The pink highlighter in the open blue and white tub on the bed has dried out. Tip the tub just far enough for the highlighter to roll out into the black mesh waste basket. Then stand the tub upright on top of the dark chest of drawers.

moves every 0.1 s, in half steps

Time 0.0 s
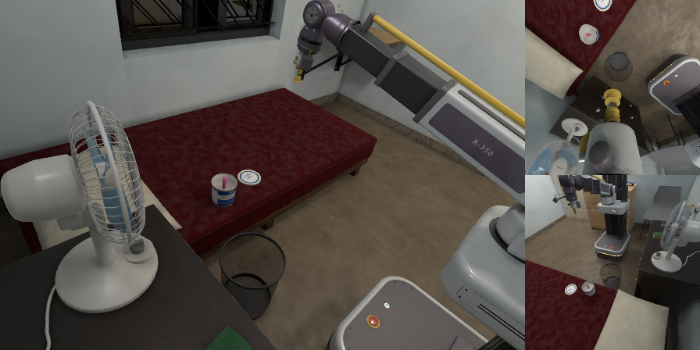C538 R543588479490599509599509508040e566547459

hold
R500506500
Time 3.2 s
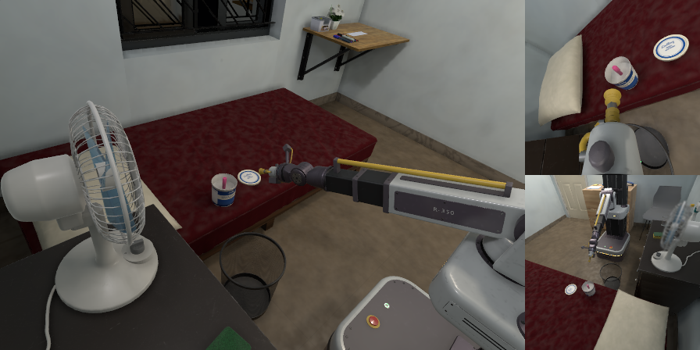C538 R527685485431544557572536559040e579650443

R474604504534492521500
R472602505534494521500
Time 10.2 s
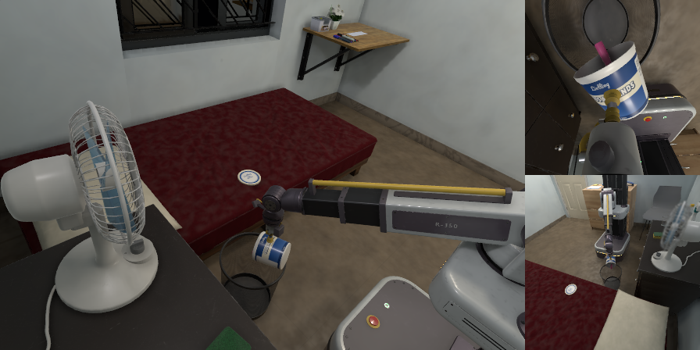C538 R540714428510599495564497577000e558656419

R489514513488500475500
R485510515488502475500
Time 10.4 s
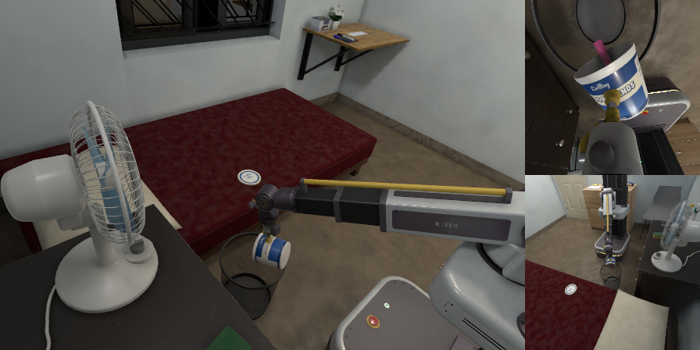C538 R539715429518598491563495577000e552658422

R486508517490502479500
R488508517490502481500
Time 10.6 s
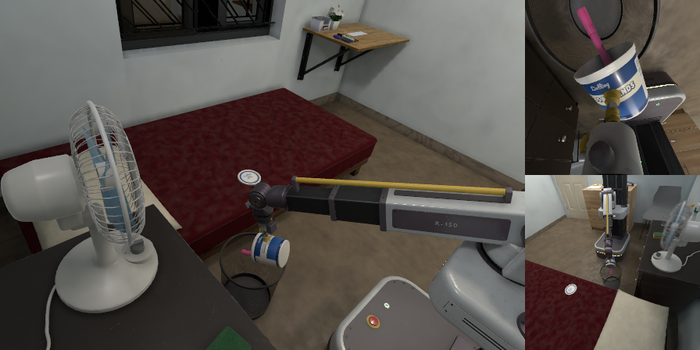C538 R537716431525596488564493577000e547660426

R491506513493500487500
R493504507495500492500
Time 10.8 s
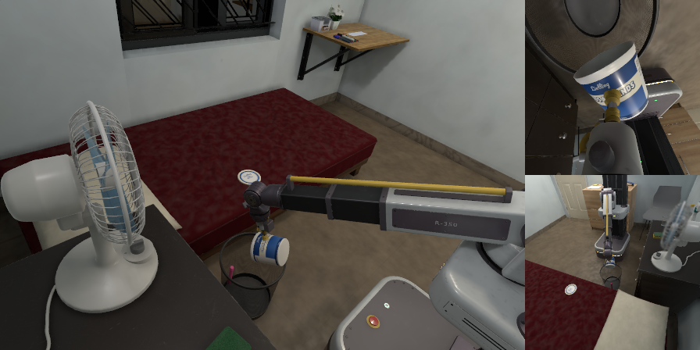C538 R536717432530594485563492577000e543661429

R496500502
R498500502500500498500
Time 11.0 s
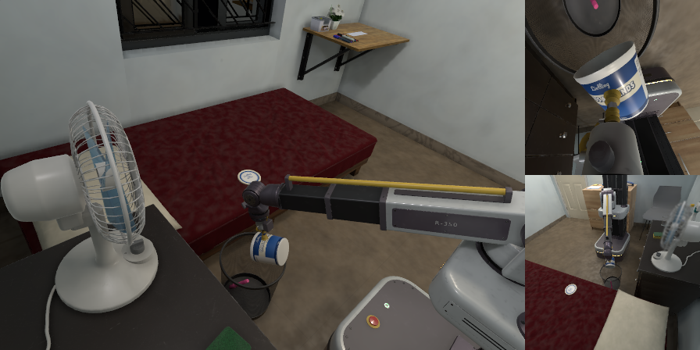C538 R536716432530594485563492577000e542662429

R500500500
hold
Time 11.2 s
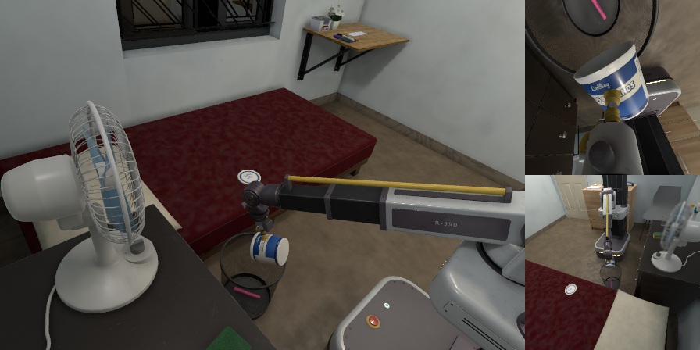C538 R536717432531594485563492577000e542662429

hold
hold
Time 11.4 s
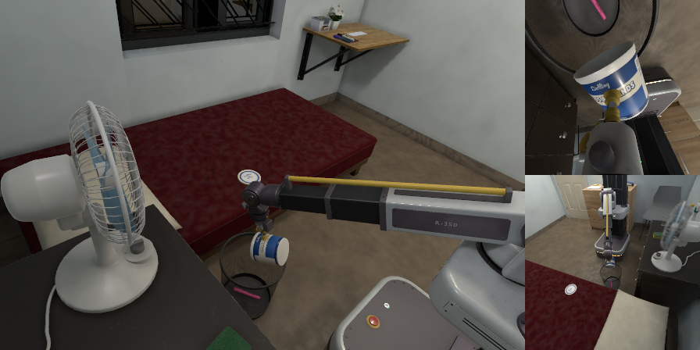C538 R536717432531594485563492577000e542662429

hold
hold
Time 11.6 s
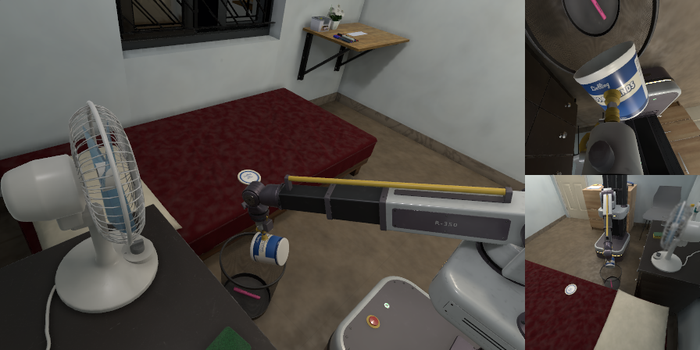C538 R536717432531594485563492577000e542662429

R498492496500500502500
R495484490503498506500
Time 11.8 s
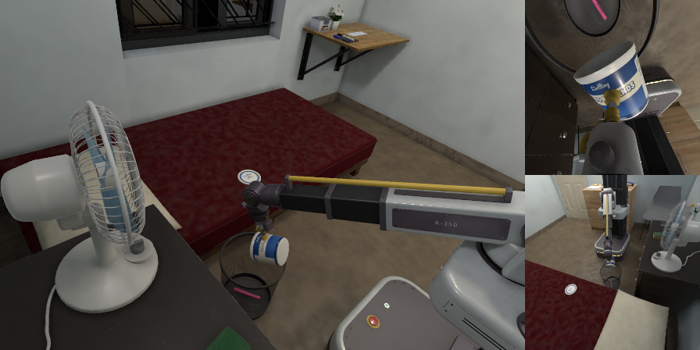C538 R536716432530594485563492577000e542661429

R492470481505496510500
R487458473507494513500
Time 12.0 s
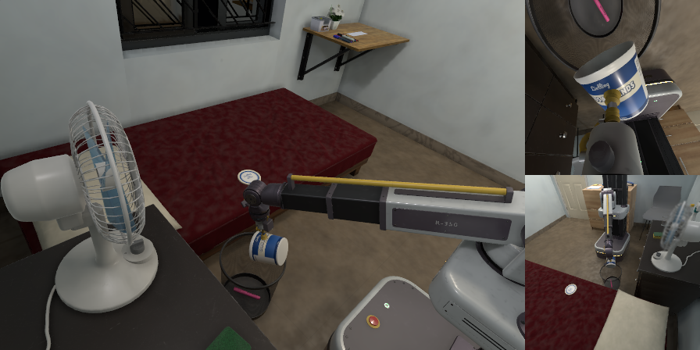C538 R535712429527596488562493578000e543659426

R483442463508494519500
R478430456510492523500
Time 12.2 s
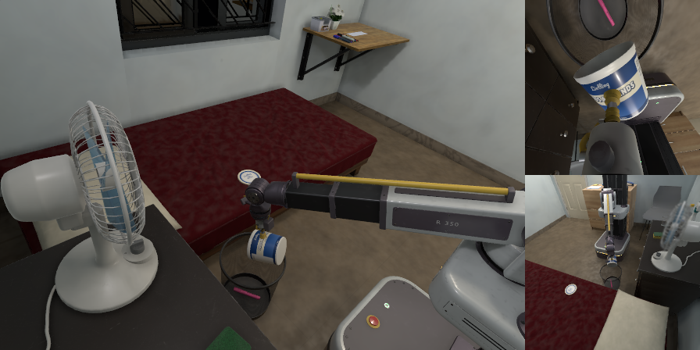C538 R533706425520598491561495579000e544653422

R475418446511488527500
R474410440511486531500
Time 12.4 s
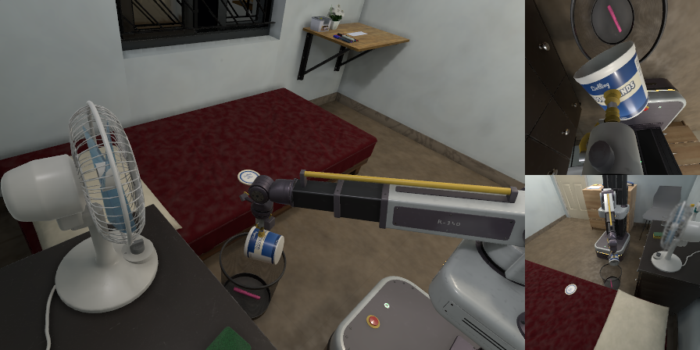C538 R530697420510599496557497582000e547645415

R476406436511488533500
R478406434511488533500
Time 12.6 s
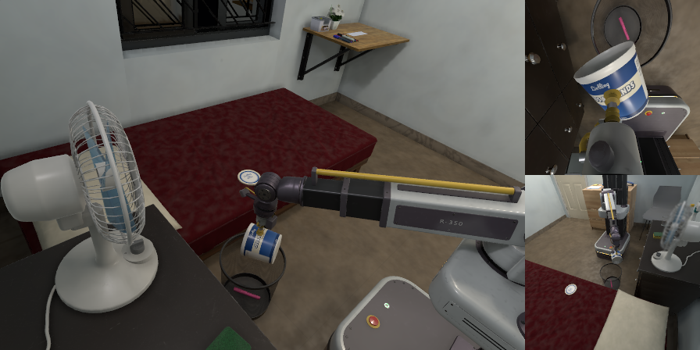C538 R528688413498600501554500584000e551636407

R480408434511488531500
R478408436509486531500
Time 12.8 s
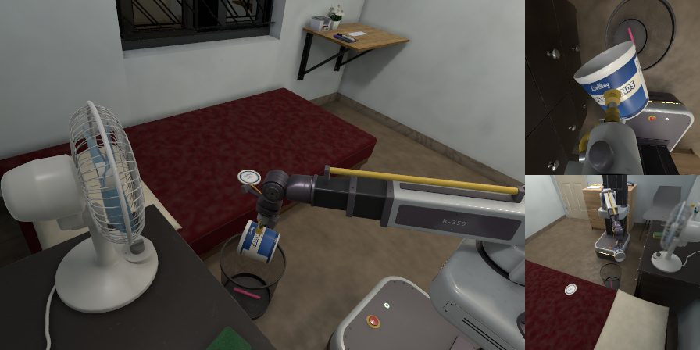C538 R526678406487599504550503587000e555628399

R474406438507486533500
R472406438507488533500
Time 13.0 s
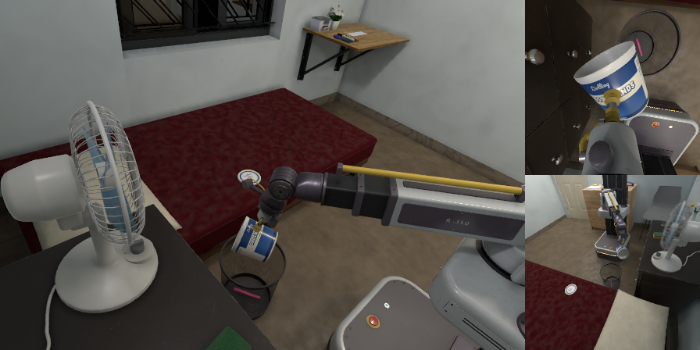C538 R523668400475597506545506589000e558620393

R468406439507488533500
R466406441507488533500
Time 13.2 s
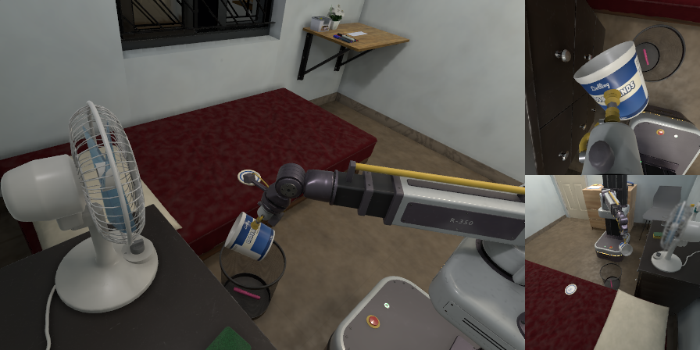C538 R520659393464593507540509591000e561613387

R464406441505488534500
R466406441505488534500
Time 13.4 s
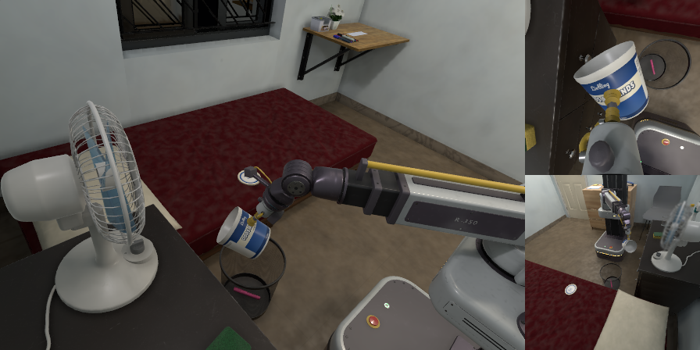C538 R516649387453588507535511593000e563607382

R468408437505488536500
R472412434503488536500
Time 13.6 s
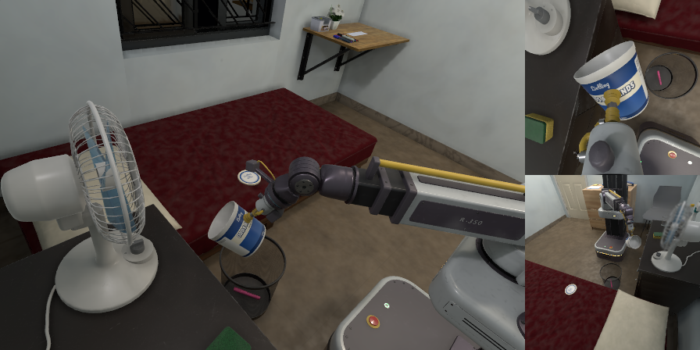C538 R513639381442581507530514594000e565602376

R478422432501486536500
R483434429501486538500
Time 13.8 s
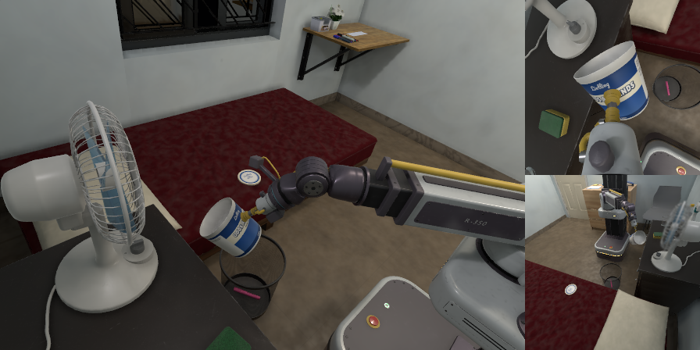C538 R511632374432573504523517596000e568598371

R489454429502486540500
R492474430502488540500
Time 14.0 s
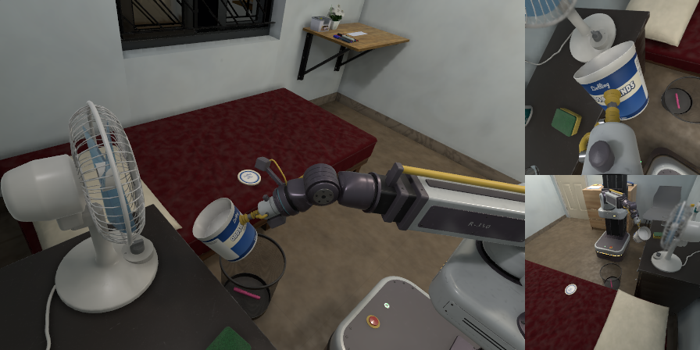C538 R510627366422563501516519597000e571598367

R492494436499488538500
R491508441499490538500
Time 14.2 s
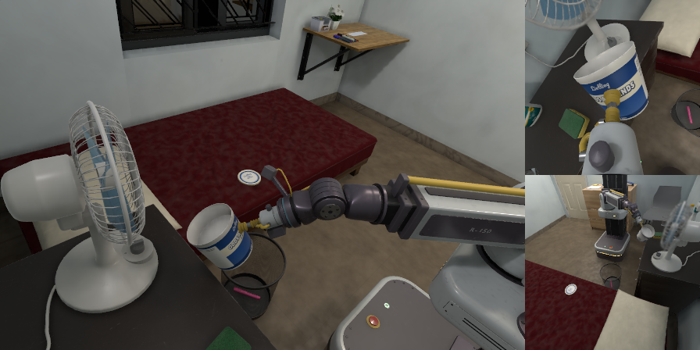C538 R509627360414551498510521597000e575601362

R487518445497490538500
R483526445498490540500
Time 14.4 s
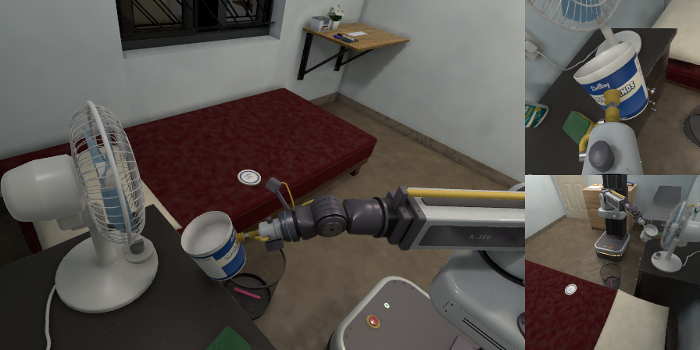C538 R507629354408539495504522597000e577607359

R475532448498492540500
R470532453497492538500
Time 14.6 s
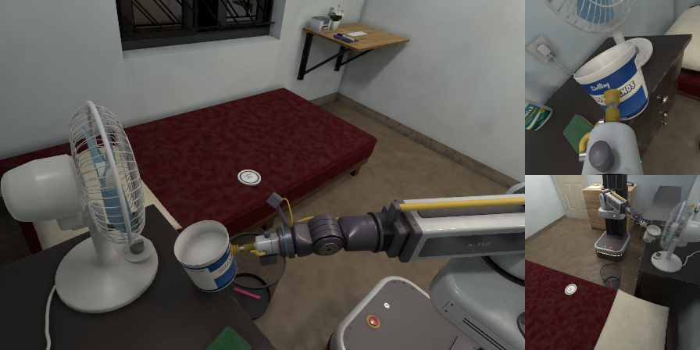C538 R505633349404525492498523597000e576615356

R464530453497492536500
R460528457497492532500
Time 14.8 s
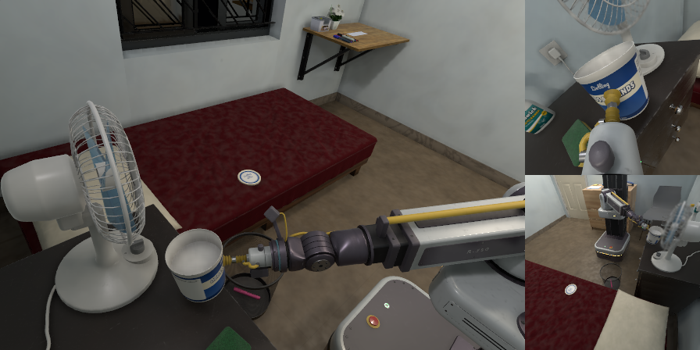C538 R501636344401513489492524597000e574623353

R460524463496494526500
R465518469498496520500
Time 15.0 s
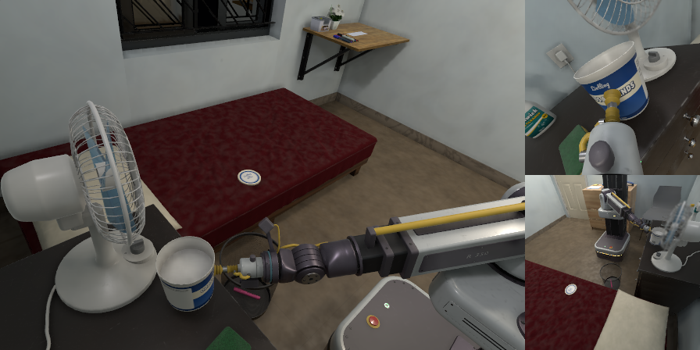C538 R497638341401504487488524596000e570629351

R474510478497498514500
R483506486499498510500
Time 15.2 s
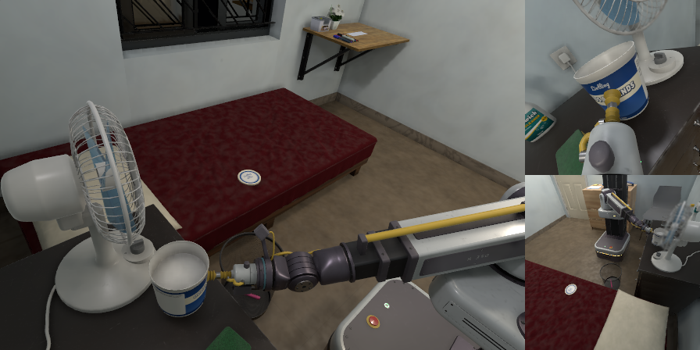C538 R495639339401499486487524596000e567632349

R491502495
R496500498
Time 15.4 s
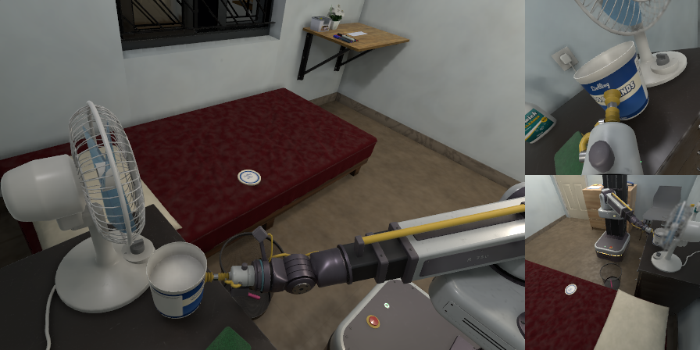C538 R494639338401498486486524596000e565634349

hold
hold
R500506500
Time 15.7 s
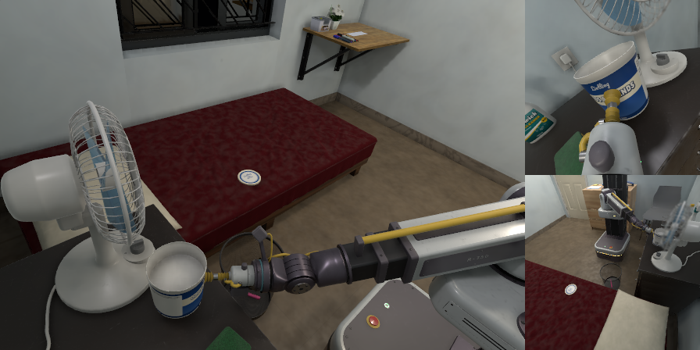C538 R494639338401498486486524596000e565634349

R500512500
R500520500
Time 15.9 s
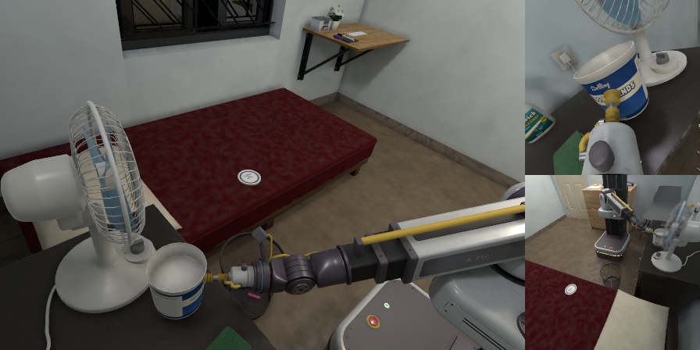C538 R494641338401498486486524596000e565635349

R500528500
R500530500
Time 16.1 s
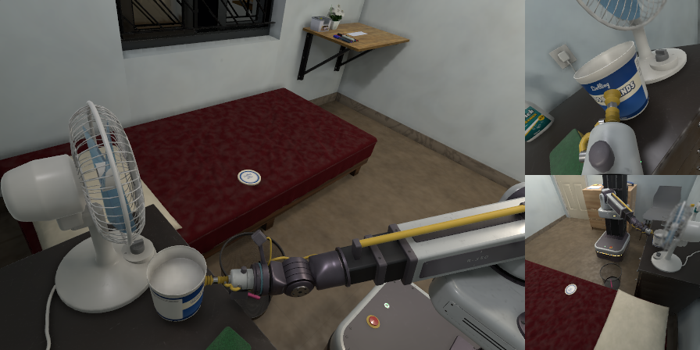C538 R494643338401498486486524596000e565637349

R500528500
R500522500
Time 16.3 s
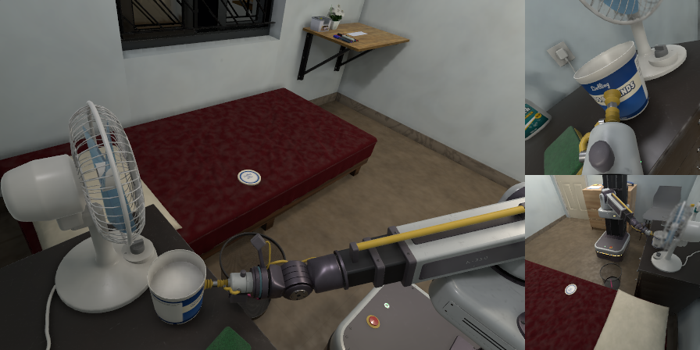C538 R494646338401498486486524596000e565639349

R500516500
R500510500
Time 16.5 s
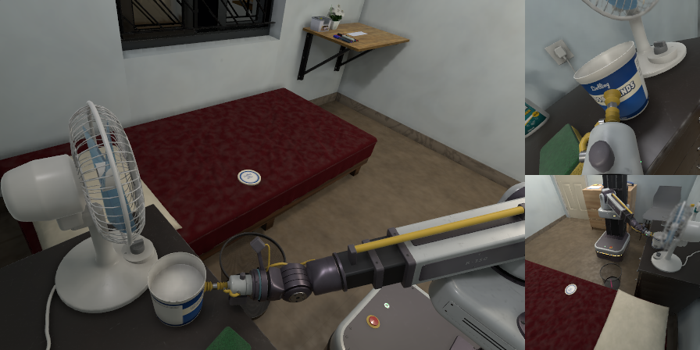C538 R494648338401498486486524596000e565641349

R500508500
hold
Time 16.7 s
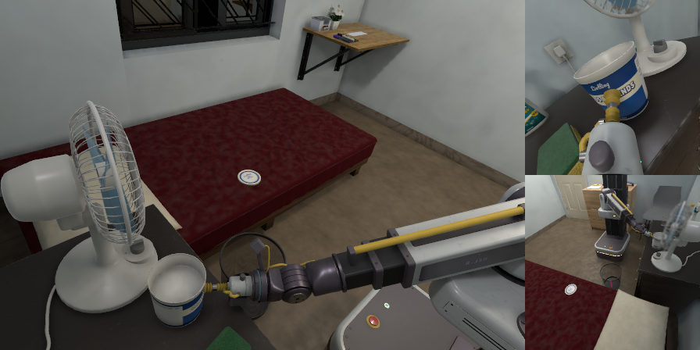C538 R494649338401498486486524596000e565642349

hold
R500502500500500500530
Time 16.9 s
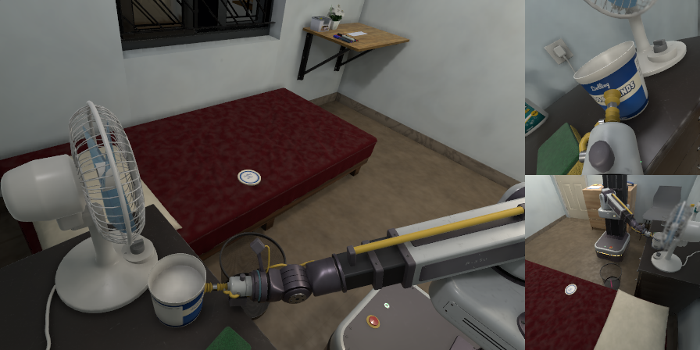C538 R494649338401498486486524596000e565642349

hold
hold
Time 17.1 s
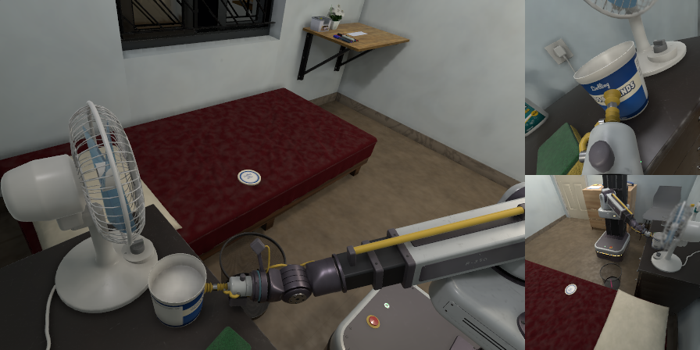C538 R494649338401498486486524596040e565642349

hold
R500498500
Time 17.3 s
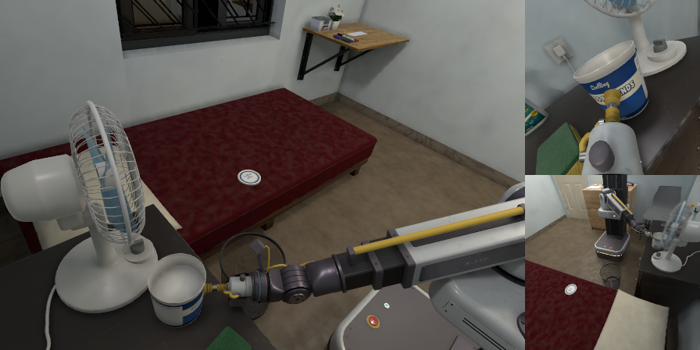C538 R494649338401498486486524596040e565642349

R504498500
R508498501
